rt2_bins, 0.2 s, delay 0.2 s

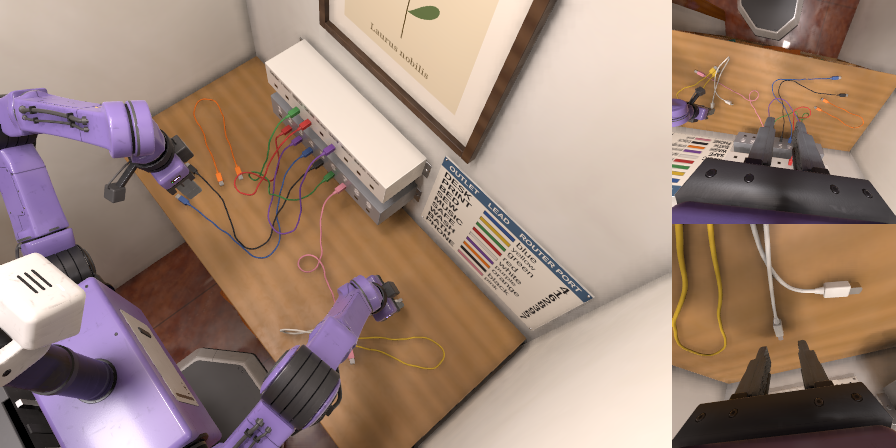R 603 -150 64, 49 -9 -87, 18 98 0, 40. L 353 200 423, 17 0 -99, 0 100 0, 27. Base. Camera 290 -302 1220, 26 31 -91, 78 -63 1

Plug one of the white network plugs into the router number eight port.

0 127 127 121 128 128 127 166 128 128 128 128 128 128 181 128 128 128
